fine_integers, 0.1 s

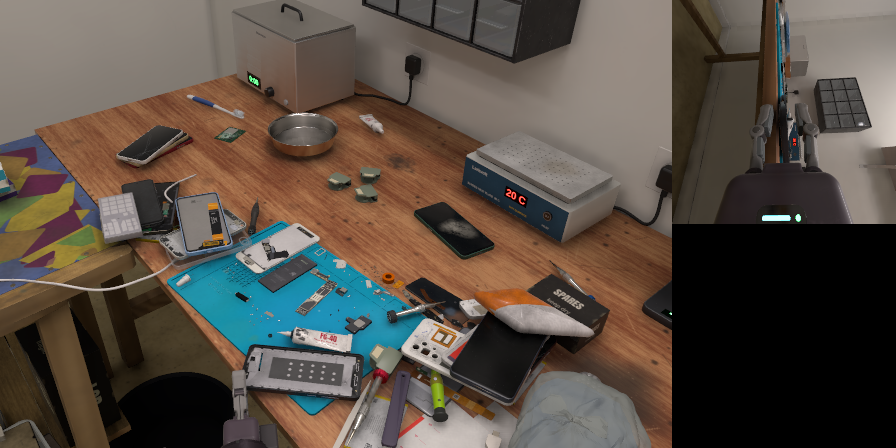R 649 -14 10, 49 87 0, 0 -1 100, 25. Camera 420 -499 661, 50 63 -59, 79 -62 1
64920,-1447,981,5068,19334,19443,2452

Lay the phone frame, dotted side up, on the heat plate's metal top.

64910,-1395,963,5067,19340,19440,49
